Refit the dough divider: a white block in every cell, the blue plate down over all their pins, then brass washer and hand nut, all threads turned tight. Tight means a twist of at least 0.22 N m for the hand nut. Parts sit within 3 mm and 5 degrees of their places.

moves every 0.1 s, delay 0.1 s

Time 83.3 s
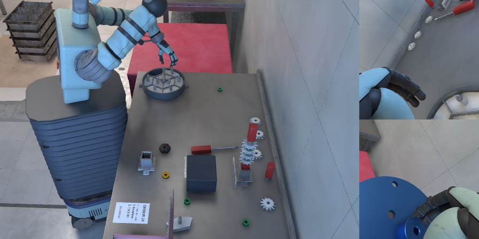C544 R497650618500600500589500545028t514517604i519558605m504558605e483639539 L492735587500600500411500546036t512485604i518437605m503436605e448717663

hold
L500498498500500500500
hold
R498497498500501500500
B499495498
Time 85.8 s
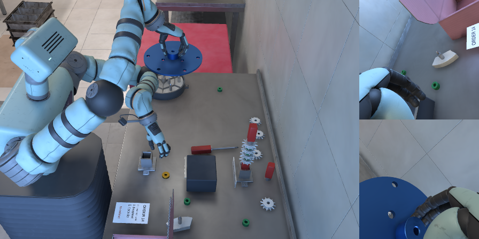C544 R501649475500600501600500509028t514517604i519558605m504558605e460638412 L486734447500600500431500573036t512485604i518437605m503436605e472716536

Ri498481494m500492498
hold
hold
hold
hold
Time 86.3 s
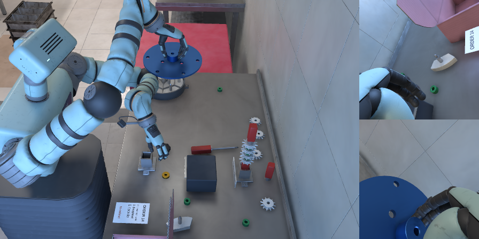C544 R501649475500600500600500509028t514517604i518558606m503558606e458638408 L486734446500600500432500573036t512485604i518437605m503436605e472716533

hold
hold
hold
L503502491500501500500
L507506481
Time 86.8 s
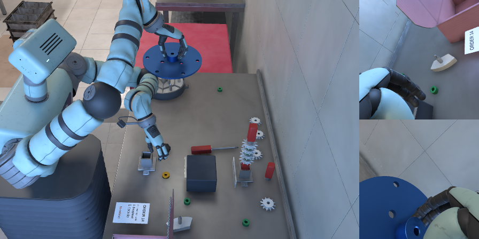C544 R501649474500600500600500509028t514517604i518558606m503558605e458638408 L486734446500600500432500573036t512485604i518437605m503436605e472716533

L512510469500502500500
L516513460500503499500
Rt501526492m501492497 L517516456500503499500
L518516455500503500500
L519516454499504499500
